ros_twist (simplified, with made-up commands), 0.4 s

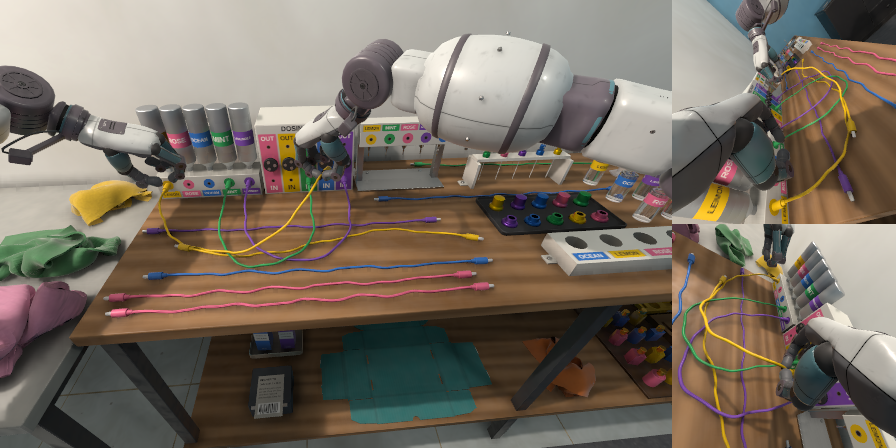R 858 -29 910, 13 -12 -98, 56 83 -3, 0, tips 25 48 133, 29 67 135, 9 56 78. L 875 312 905, 27 -20 -94, -7 97 -23, 5, tips 24 -41 134, 26 -76 136, 8 -55 93. Base. Head -5 38. Camera 262 -7 1248, 78 -6 -62, -8 -100 0

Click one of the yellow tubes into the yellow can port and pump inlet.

right_twist: {linear: {x: 0.021, y: 0.113, z: -0.044}, angular: {x: 0.07, y: -0.13, z: 0.69}}
right_gripper: {position: 0.000}
right_thumb: {thumb_x: 0.003, thumb_y: 0.012, thumb_z: -0.011}
right_index: {index_x: 0.004, index_y: -0.011, index_z: -0.011}
right_middle: {middle_x: 0.000, middle_y: 0.000, middle_z: 0.000}
left_twist: {linear: {x: 0.017, y: 0.000, z: -0.015}, angular: {x: 0.00, y: 0.00, z: 0.00}}
left_gripper: {position: 0.005}
left_thumb: {thumb_x: 0.000, thumb_y: 0.000, thumb_z: 0.000}
left_index: {index_x: 0.000, index_y: 0.000, index_z: 0.000}
left_middle: {middle_x: 0.000, middle_y: 0.000, middle_z: 0.000}
cmd_vel: {linear: {x: 0.000, y: 0.000}, angular: {z: 0.000}}
head: {pan: 0.00, tilt: 0.00}
